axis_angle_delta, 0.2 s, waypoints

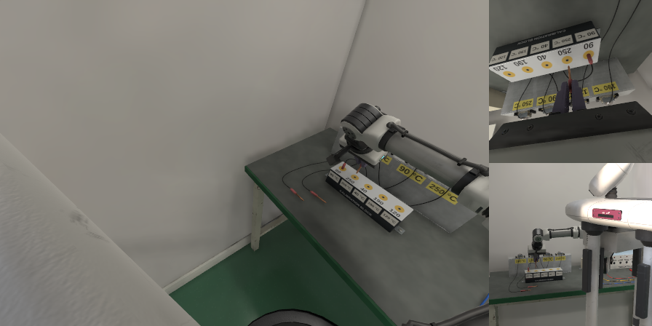R 826 4 149, 52 -21 -83, 39 92 1, 7. Base. Camera 238 46 578, 60 41 -69, 56 -83 0

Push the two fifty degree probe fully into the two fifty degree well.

position: 0.0 0.0 -0.7; rotation: -0.93 0.38 0.00 0.9; gripper: 0.0
base: 0.0 0.0 0.0
